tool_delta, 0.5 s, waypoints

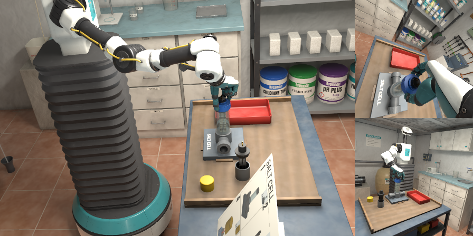R 81 748 1187, 1 100 0, 53 0 85, 51, tips 16 13 125, 25 79 125, 6 79 125, -10 43 56, -22 42 51. Base. Camera 949, -6 56 83, 100 10 0

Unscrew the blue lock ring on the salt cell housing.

R498500500500501515511t500494500i499507500m500507500r500500501l500499502 B500500500
